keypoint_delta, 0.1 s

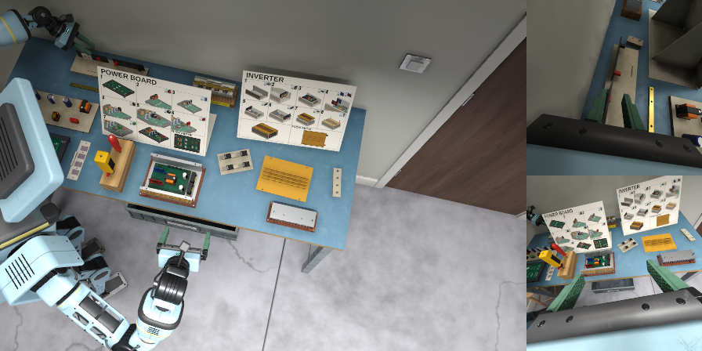R -141 1360 306, 10 57 81, 99 -1 -12, 110. L -600 1631 1122, 70 69 -15, -20 0 -98, 28. Base. Camera 1738, 6 94 34, 100 -6 0

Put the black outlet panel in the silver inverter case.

R500500500 L504527499499500496501500506 B500500500
